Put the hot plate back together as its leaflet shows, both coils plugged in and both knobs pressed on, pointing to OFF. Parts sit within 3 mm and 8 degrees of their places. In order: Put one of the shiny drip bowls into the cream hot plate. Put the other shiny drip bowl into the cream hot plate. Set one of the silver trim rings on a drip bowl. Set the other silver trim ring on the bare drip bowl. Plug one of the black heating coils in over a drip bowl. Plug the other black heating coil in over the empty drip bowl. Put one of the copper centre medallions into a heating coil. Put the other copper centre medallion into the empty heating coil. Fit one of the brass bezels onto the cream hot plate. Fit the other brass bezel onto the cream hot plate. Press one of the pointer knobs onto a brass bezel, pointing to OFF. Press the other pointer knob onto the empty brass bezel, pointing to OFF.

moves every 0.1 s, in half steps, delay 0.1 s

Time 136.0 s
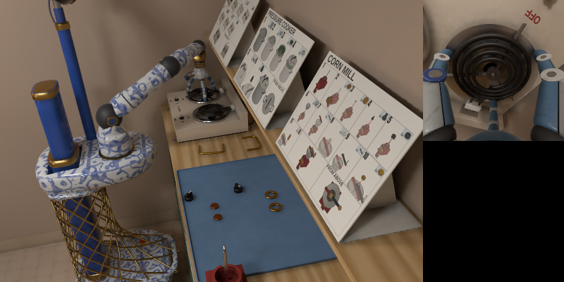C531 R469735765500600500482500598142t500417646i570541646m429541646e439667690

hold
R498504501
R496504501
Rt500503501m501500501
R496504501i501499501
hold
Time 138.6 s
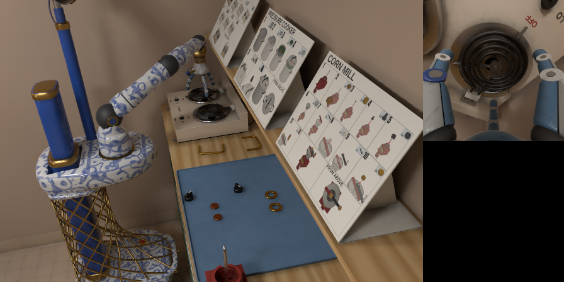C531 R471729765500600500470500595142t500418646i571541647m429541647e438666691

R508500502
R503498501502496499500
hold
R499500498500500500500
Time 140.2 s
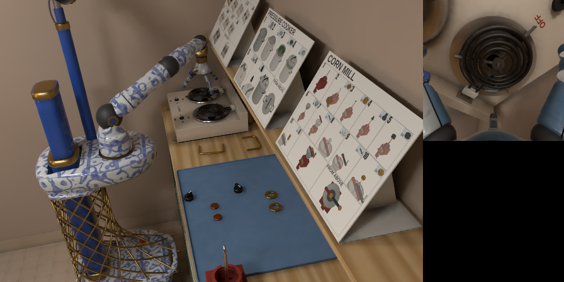C531 R472730766500600500461500592142t500392627i593554630m405555629e438668692

R499544498e514520493
R501534497
R502524499
R500512500
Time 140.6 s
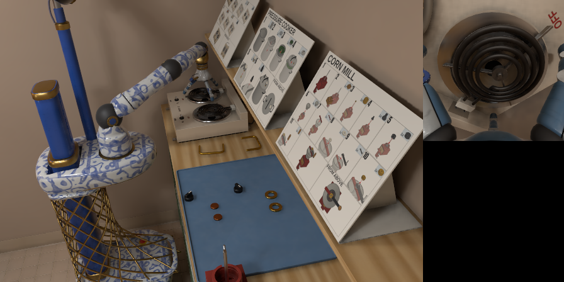C531 R472739765500600500461500592142t500392627i593554630m405555629e440672691

hold
hold
Rt500504503i497498502m503498502
Rt500506505i495497503m505497503
Rt500506505i495497503m505497503
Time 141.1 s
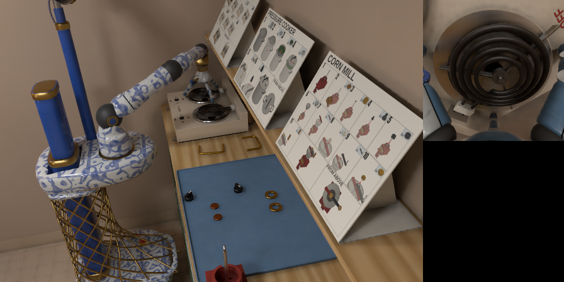C531 R472740766500600500461500592142t500393628i593554631m406554630e441672691

Ri495497504m504498504
Rt500516509i477487513m522487513
Rt500529513i459476516m541477517
Rt500532513i455474515m544475516
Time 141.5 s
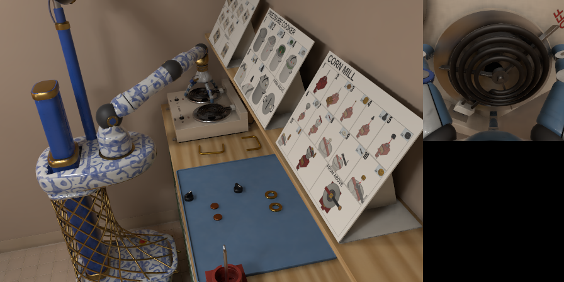C531 R472740766500600500461500592142t500399633i587550635m412551635e441672691

Rt500527511i462477514m538479514
Rt500519509i472483513m528485513
Rt500512506i481488510m519490510
Rt500506503i490493506m510495506
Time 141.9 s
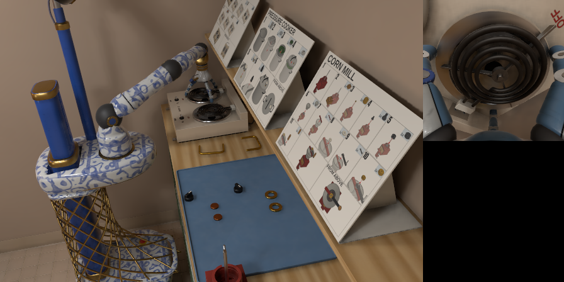C531 R472739766500600500462500592142t500400634i585550636m414549636e440672691

Rt500503501i495496503m505498503
R500506500t500501501i497498502m503499502
R499502498t500501501i498498502m502500501
R497500499t500505504i492495506m507497505
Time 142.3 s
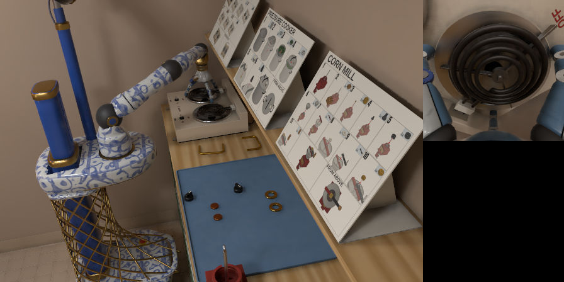C531 R472739766500600500462500592142t500399633i587550635m412550635e440672691

R496502501t500512506i484490509m516492509
R496502501t500514507i481488510m520490511
R494502499t500509505i489492507m513494508
Rt500505503i494495504m509496505
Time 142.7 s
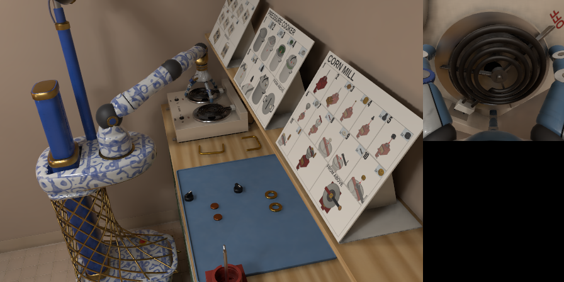C531 R472739766500600500462500592142t500400633i585549636m413550635e440672691

Rt500503502i496498503m506498504
Ri498499502m505498503
Rt500502501i499500501m503499502
Rt500501500i499500500m502500501
Ri500501499m501500500
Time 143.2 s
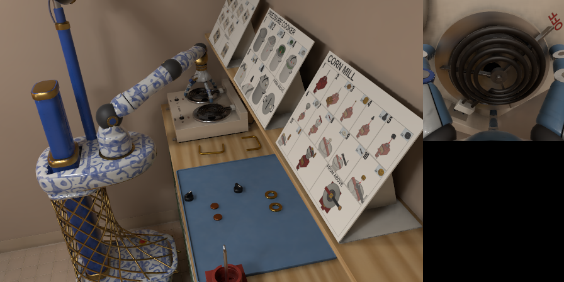C531 R471739765500600499462501592142t500398633i587550635m412551634e440671691

Rt500502501i498499501m503499502
Rt500501501i499499501m501499501
R500500500t500499500i500500501m500500501
Rt500499499i502501499m499501499
R500496500t500498498i503501499m498501499
R500482500t500497498i503502498m497502498
R500466500t500495496i505503496m495503496
R498460497500502500500i505503496
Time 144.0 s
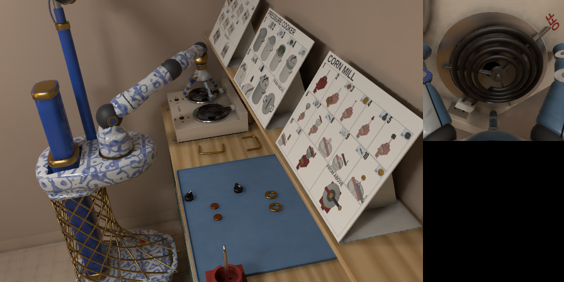C531 R471737765500600500461500592142t500395630i590552633m408553632e440671691

R495462496500506500500i504503496m497502497
R493470493502514499500t500499499
R489480491501520497500
R488486489501522497500t500499500i501501499
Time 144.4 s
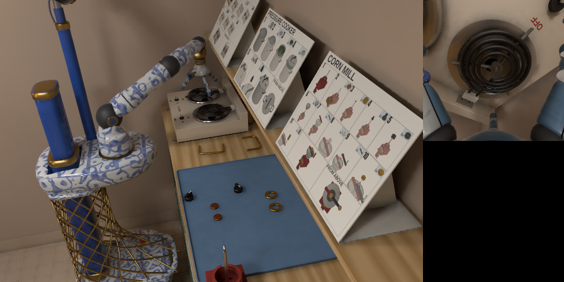C531 R470730765501600500468500595142t500392627i594555629m405555629e439667690

R487488492500520500500
R492492496500512500500
hold
hold
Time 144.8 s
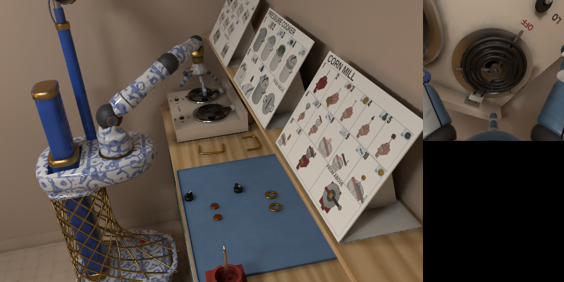C531 R468728763502600500479500598142t500391627i595555628m405555629e438663687

hold
Rt500504503i497498503m503499502
Rt500512510i489493510m510494509
Rt500521516i481489515m518490514
Rt500522515i479488514m520488514
Ri485491510m515491510
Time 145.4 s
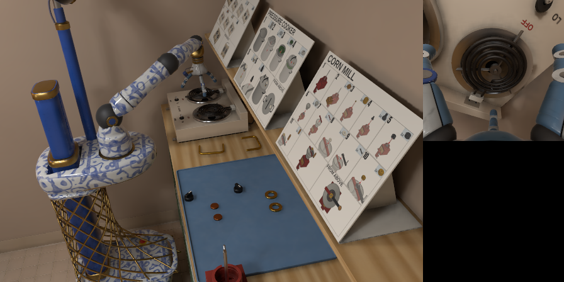C531 R468728763502600500479500598142t500407640i582548640m417548639e438663687

Rt500508504
Ri497498502
hold
R499502498
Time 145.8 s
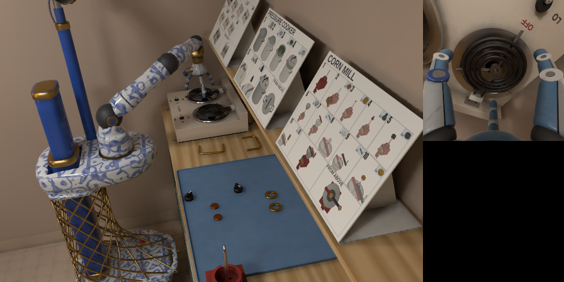C531 R468728763502600500479500598142t500418646i572541647m428541646e438663687

R499512498
R499524498
R499526498
R500522500
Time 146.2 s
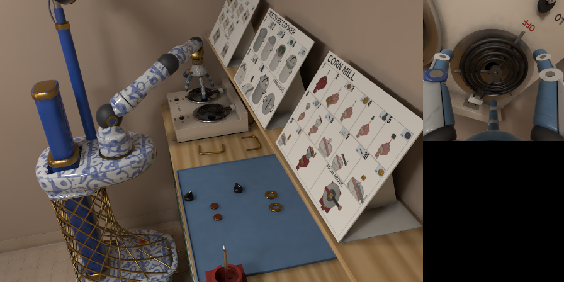C531 R468731763502600500479500598142t500418646i571541647m429541647e439663687

R500514500
hold
hold
Rt500502500i498499500m503499500
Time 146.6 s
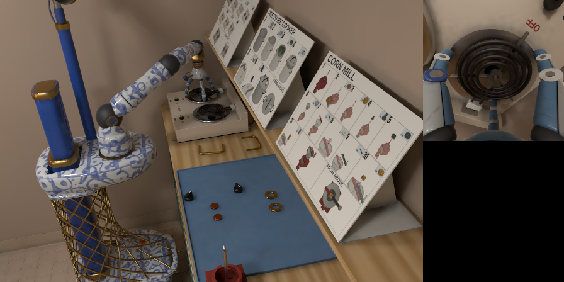C531 R468734763502600500479500598142t500418646i571541647m429541647e439664687

Rt500508500i493496500m507496500
Rt500512500i490494500m508496500
Rt500511500i501501500m498501500
Rt500504501i498500501m502500501
Rt500516504i468482505m533482505
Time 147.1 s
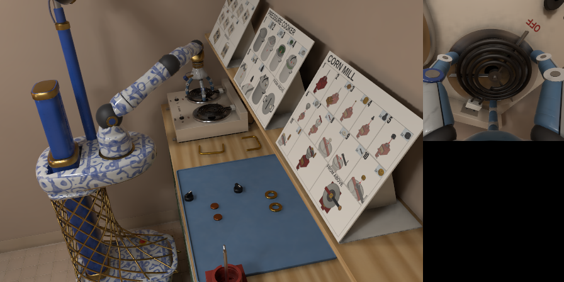C531 R468734763502600500479500598137t500428646i568539646m431539646e439664687

Rt500537501i438465494m563464494
Rt500556494i421456477m579456477
R501500497t500557493i422460477
Rt500557492i422463477
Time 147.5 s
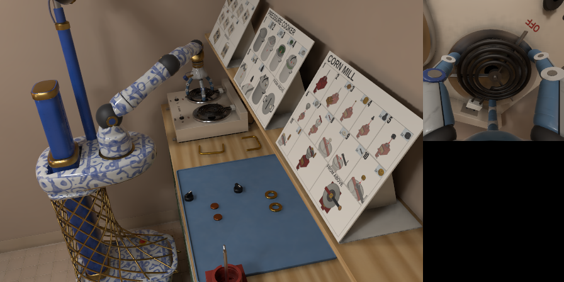C531 R468734763502600500479500598131t500430648i566533647m433536647e439664687

Rm579459477
Ri421463476
Rt500555492
hold
hold
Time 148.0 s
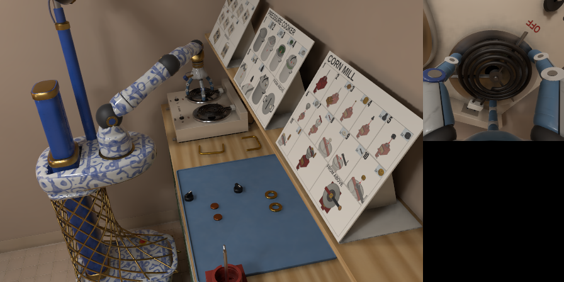C531 R468734763502600500479501598130t500432648i566534647m433538646e439664687

R501500502i421463476
hold
Ri420464476
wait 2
R497498502501506502500
R493498505499510503500
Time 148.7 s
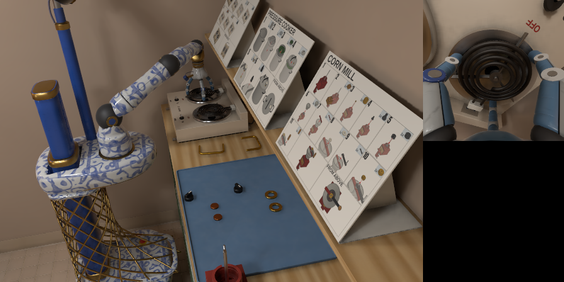C531 R468734763502600500479501598130t500433648i565536647m432538646e439664687

R494498502499508503500
Rt500552493i421463476m581458478
hold
hold
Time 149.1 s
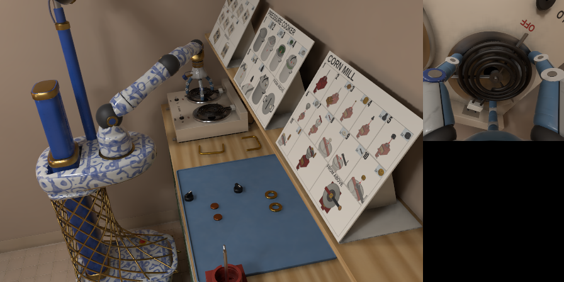C531 R467734763500600499484501599130t500433649i564537647m431538646e439665688

hold
R500498500
R500496500t500551493i420463475m582459477
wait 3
R504498499500498500500t500550493i420464475
R509498499498498501500
R513498501
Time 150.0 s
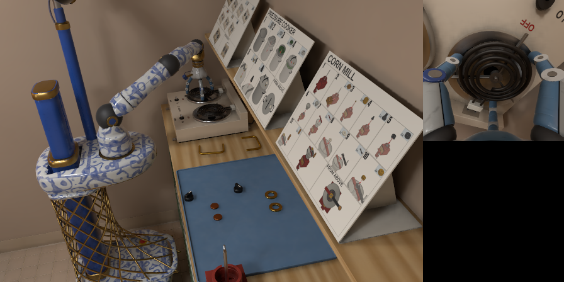C531 R467733763500600499483501599130t500433649i564537647m431538646e439665688

R514498503t500549494m583459477
R514498503
R517498503499500498500
R517500503
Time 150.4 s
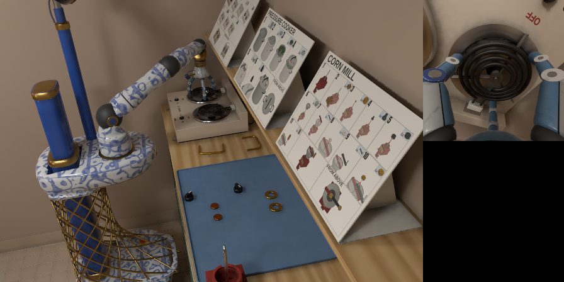C531 R470733764499600499483501599130t500434649i564538647m431538646e439667690

R517498503501498497500t499548494m586459474
R521498503i421464476m587458473
R525500505t500554492i425456477m578456479
hold
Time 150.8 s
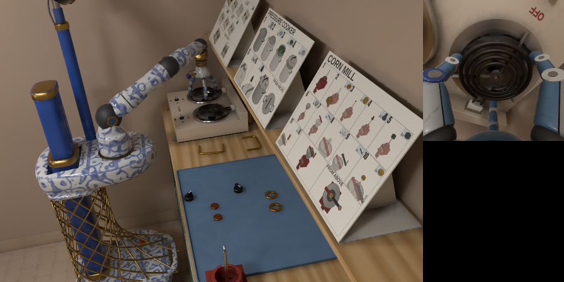C531 R472733764500600498483502599130t500433648i566538647m433538646e438668692

hold
hold
hold
R513500501
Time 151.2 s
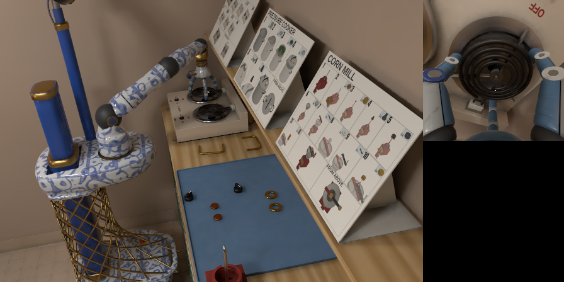C531 R472733764500600498485502599130t500432648i568533647m434536646e438669692

R507500500501494497500
R502500499
R498498497e507498488
R496496498e505498489
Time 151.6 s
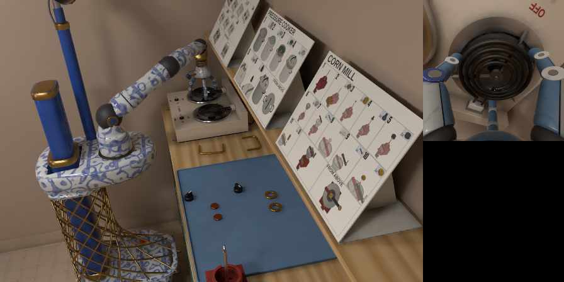C531 R472734764501600498485502599129t500433649i568533647m433535646e439668691

R495496496
R496496498
hold
hold
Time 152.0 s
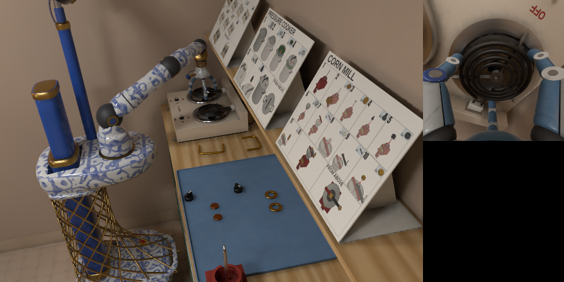C531 R472734764501600498484502599129t500433649i566532647m431535645e439668690

R499496498i424462478m580460479
R502498499t500542497i440469491m563467493
R500498500502498499500t500514501i479489503m522489504
Rt500499500i500501500m499500500
Rt500499500i501501500m499501500
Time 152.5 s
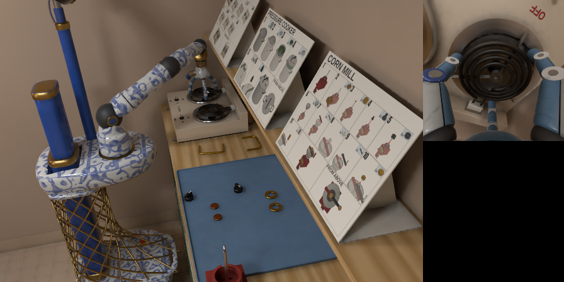C531 R472734764501600498483502599131t500432649i567533647m430536645e439668690

Rt500499500i501501500m499501500
Rt500499501i501501501m499501501
Rt500494500i504503501m498503501
Rt500488498i503505500m500503501
Rt500490498i501504500m502502501
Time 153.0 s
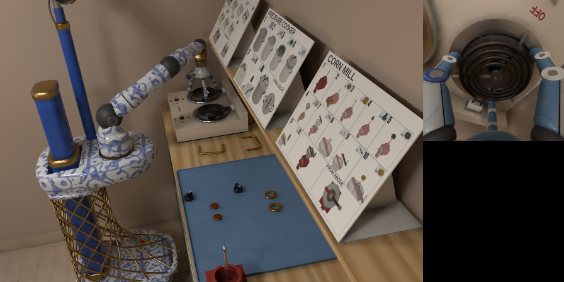C531 R471734764501600499483502598140t500428649i571535647m426538645e439667690

Ri499503500
R500498500m502501501
R501496504i499501500
R501496509
